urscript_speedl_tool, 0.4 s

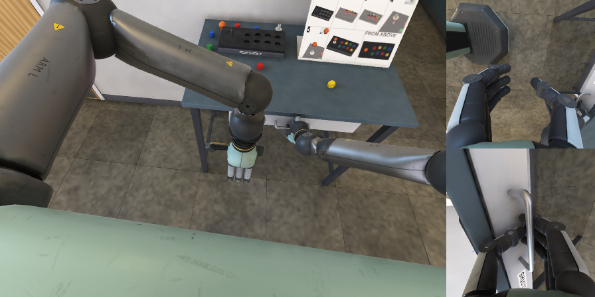R 304 744 545, 11 61 79, -9 80 -60, 0, tips 0 0 140, 23 6 144, 0 13 147, -23 6 144. L 50 596 274, 0 100 0, 15 0 99, 35, tips 0 27 145, 23 -25 147, 0 -25 147, -23 -25 147. Base. Head 8 60. Camera 1477, 0 87 50, 100 0 0

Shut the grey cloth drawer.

speedl(in_tool([-0.001, 0.009, -0.016, 0.00, 0.00, 0.00]), a=5) # right
rq_move(167) # right
set_thumb([0.000, -0.055, 0.005]) # right
set_index([0.000, 0.027, 0.002]) # right
set_middle([0.000, 0.023, 0.001]) # right
set_ring([0.000, 0.027, 0.002]) # right
speedl(in_tool([0.000, -0.001, 0.000, 0.00, 0.00, 0.00]), a=5) # left
rq_move(184) # left
set_thumb([0.000, 0.000, 0.000]) # left
set_index([0.000, 0.000, 0.000]) # left
set_middle([0.000, 0.000, 0.000]) # left
set_ring([0.000, 0.000, 0.000]) # left
set_base([0.000, 0.000, 0.000])
set_head([0.00, 0.00])
